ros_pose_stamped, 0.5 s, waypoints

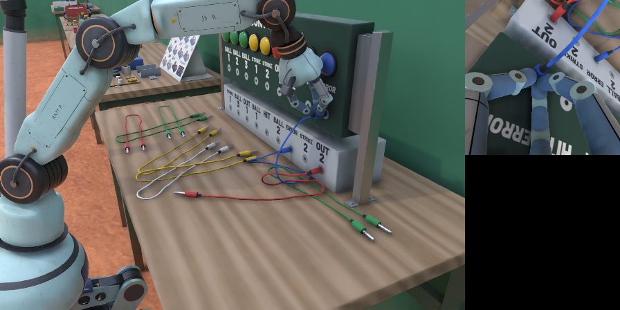R 603 -258 192, 43 2 -90, -15 99 -5, 1, tips 0 -16 142, 0 2 145, -8 0 149. Base. Camera 113 -923 473, 35 83 -43, 91 -41 -3
pose: {position: {x: 0.6032, y: -0.2578, z: 0.1922}, orientation: {x: -0.080, y: 0.972, z: -0.009, w: 0.219}}
gripper: {position: 0.0011}
thumb: {thumb_x: 0.0000, thumb_y: -0.0162, thumb_z: 0.1425}
index: {index_x: 0.0005, index_y: 0.0019, index_z: 0.1445}
middle: {middle_x: -0.0076, middle_y: -0.0001, middle_z: 0.1487}
base: {forward: 0.0000, left: 0.0000, turn_left: 0.000}

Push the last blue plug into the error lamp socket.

pose: {position: {x: 0.5890, y: -0.2573, z: 0.1961}, orientation: {x: -0.081, y: 0.972, z: -0.008, w: 0.220}}
gripper: {position: 0.0350}
thumb: {thumb_x: 0.0000, thumb_y: -0.0339, thumb_z: 0.1460}
index: {index_x: 0.0185, index_y: 0.0113, index_z: 0.1463}
middle: {middle_x: -0.0244, middle_y: 0.0127, middle_z: 0.1463}
base: {forward: 0.0001, left: 0.0000, turn_left: 0.000}
